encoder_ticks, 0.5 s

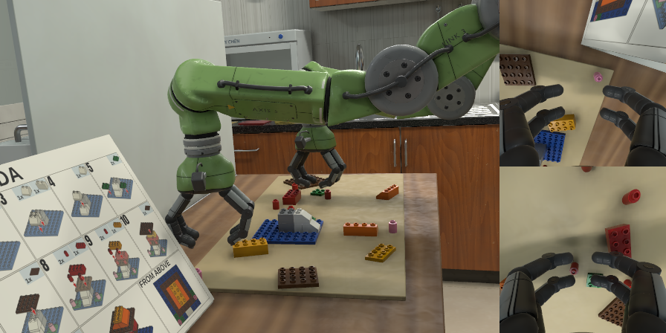R joints 4 21 -5 89 132 133 138, 529 -223 43, 0 1 -100, 98 -19 0, 23, tips 18 -19 131, 18 20 131, -18 19 130, -18 -19 130. L joints 6 23 25 50 138 122 -32, 598 247 69, -1 0 -100, 96 27 -2, 52, tips 18 34 133, 18 -34 133, -18 -34 133, -18 34 133. Torso joints 773. Base. Camera 234 1015 366, 35 -92 -20, -94 -34 -8
2088,2290,1993,3056,3545,3560,3623,23,18,-19,131,18,20,131,-18,19,130,-18,-19,130,2111,2308,2329,2618,3621,3434,1685,52,18,34,133,18,-34,133,-18,-34,133,-18,34,133,773,0,0,2048

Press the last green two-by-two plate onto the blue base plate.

2188,2320,1989,3005,3568,3513,3631,24,18,-20,130,18,21,131,-18,19,130,-18,-19,130,2118,2398,2258,2555,3664,3353,1749,52,18,34,133,18,-34,133,-18,-34,133,-18,34,133,773,0,0,2048
